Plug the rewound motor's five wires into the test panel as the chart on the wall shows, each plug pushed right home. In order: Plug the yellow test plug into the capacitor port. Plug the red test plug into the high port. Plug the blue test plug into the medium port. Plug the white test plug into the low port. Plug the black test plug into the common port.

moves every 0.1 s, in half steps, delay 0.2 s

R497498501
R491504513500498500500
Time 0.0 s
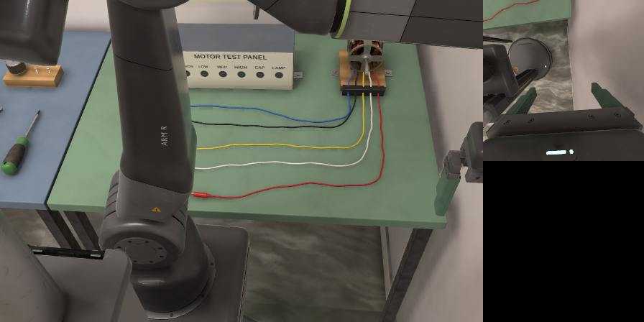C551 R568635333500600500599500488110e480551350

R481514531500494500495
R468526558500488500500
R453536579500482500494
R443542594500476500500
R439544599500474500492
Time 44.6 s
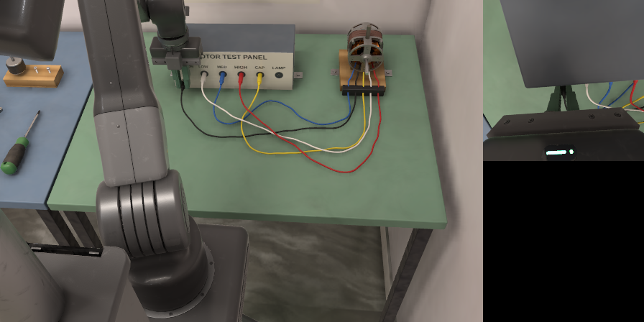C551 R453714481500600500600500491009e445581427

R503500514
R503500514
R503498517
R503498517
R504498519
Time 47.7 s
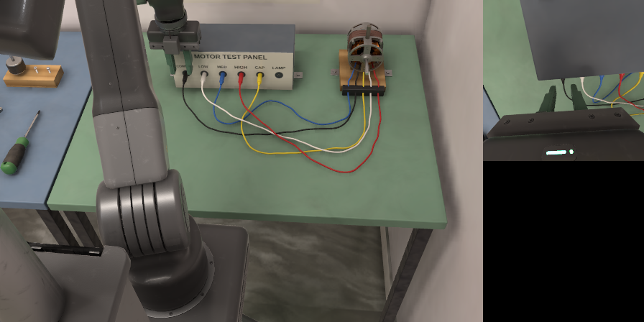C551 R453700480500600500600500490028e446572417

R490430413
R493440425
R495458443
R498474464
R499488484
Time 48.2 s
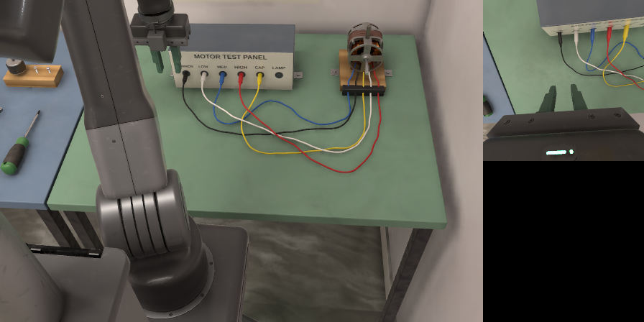C551 R451683459500600501600500490028e448558395

hold
hold
hold
hold
hold
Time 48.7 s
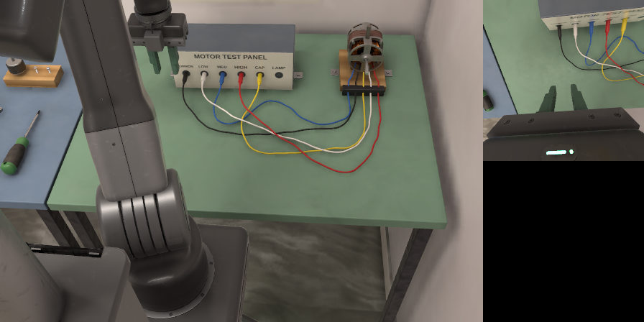C551 R451682458500600500600500490028e448557393

hold
hold
hold
hold
hold
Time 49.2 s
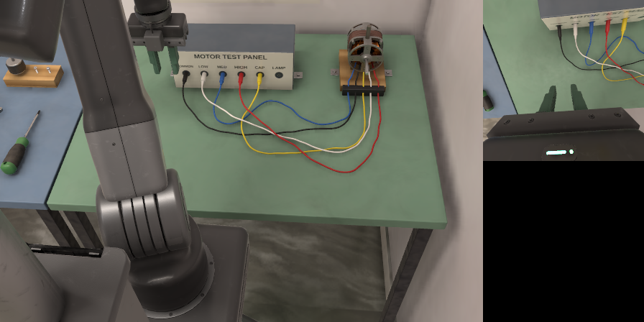C551 R451682458500600500600500490028e448557393

hold
hold
hold
hold
hold
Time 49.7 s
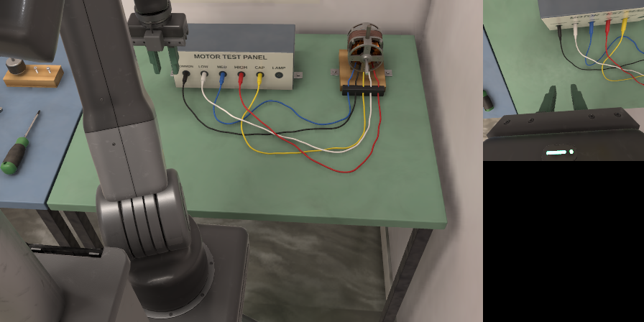C551 R451682458500600500600500490028e448557393

done
